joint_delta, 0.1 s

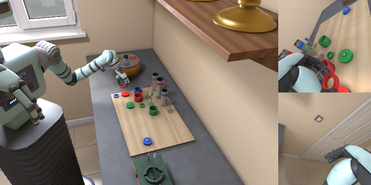R joints 124 67 -70 69 135 -121 73, 496 -261 632, 0 0 -100, 100 0 0, 81, tips 13 -10 103, 18 89 104, 3 90 105. L joints -9 26 46 115 88 -111 7, 285 515 109, 0 0 -100, -100 8 0, 29, tips 13 -18 104, 20 -60 105, 5 -60 105. Torso joints 353. Base. Camera 841 -446 920, -33 71 -62, 91 42 0

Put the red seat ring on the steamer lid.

L499537552467493505539485t500490498i500505499m500504499 B500500500
